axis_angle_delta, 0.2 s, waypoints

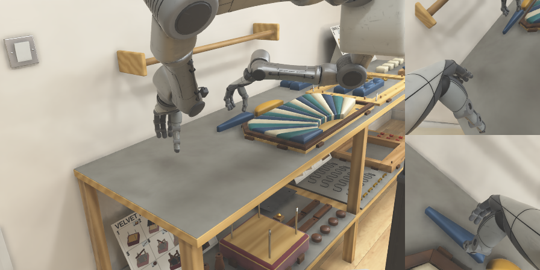R 675 -129 891, 0 1 -100, 99 10 0, 50, tips 13 18 134, 24 84 136, 7 84 135, -12 84 132. L 481 400 973, 0 0 -100, -91 42 0, 104, tips 9 10 133, 25 -112 135, 6 -113 135, -11 -113 131. Base. Camera -320 1060 1403, 66 -65 -38, -72 -69 -7

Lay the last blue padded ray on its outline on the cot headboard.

right position: 0.1 -0.1 -1.7; rotation: -0.89 -0.46 0.00 0.7; gripper: 4.7; thumb: 0.0 0.2 0.0; index: 0.0 -0.1 0.0; middle: 0.0 -0.1 0.0; ring: 0.0 -0.2 0.0
left position: 0.0 0.0 0.0
base: 0.0 0.0 0.0
